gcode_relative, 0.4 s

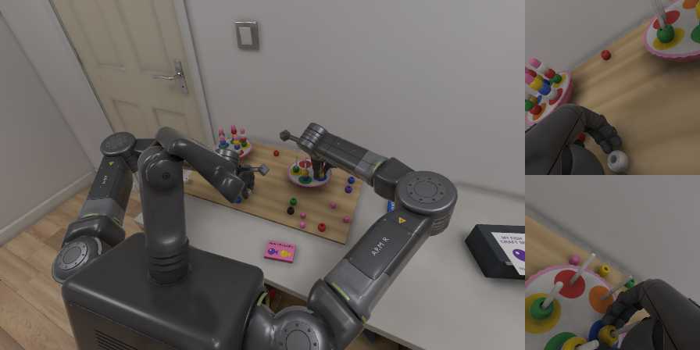R 663 -160 825, 0 0 -100, 96 -26 0, 18, tips 15 31 124, 24 63 125, 6 64 125, -10 41 59, -22 41 53. L 551 66 786, 0 0 -100, -99 -15 0, 30, tips 15 -24 125, 24 -69 126, 7 -70 125, -10 -40 66, -22 -40 59. Base. Camera -40 -248 1403, 71 30 -64, 34 -94 -7

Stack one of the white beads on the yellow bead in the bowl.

T1 G91 G1 X0.2 Y0.0 Z-0.8 A0.0 B0.0 C0.0 S15.9
T1 M100 (thumb) 0.2 -2.3 0.7
T1 M100 (index) 0.3 1.3 0.3
T1 M100 (middle) 0.0 1.6 0.2
T2 G91 G1 X0.0 Y0.0 Z-0.5 A0.0 B0.0 C0.0 S18.9
T2 M100 (thumb) -0.2 -5.5 0.0
T2 M100 (index) 0.0 5.7 0.0
T2 M100 (middle) 0.0 5.4 0.0
